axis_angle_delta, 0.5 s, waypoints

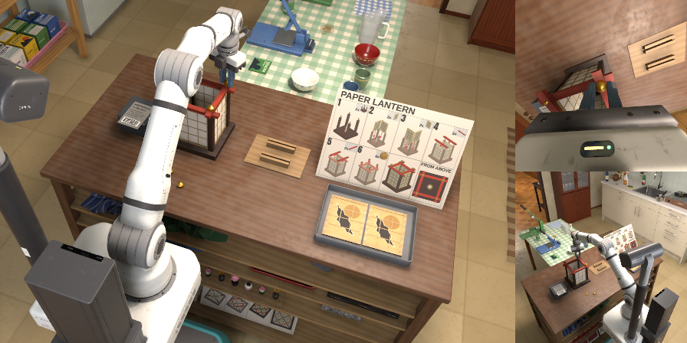R 720 21 224, 0 0 -100, -31 -95 0, 20. Base. Camera -476 -407 1282, 63 16 -76, 31 -95 6

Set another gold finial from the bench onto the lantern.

position: 0.1 0.1 -0.1; rotation: 0.00 0.00 -1.00 63.9; gripper: 0.1
base: 0.0 0.0 0.0
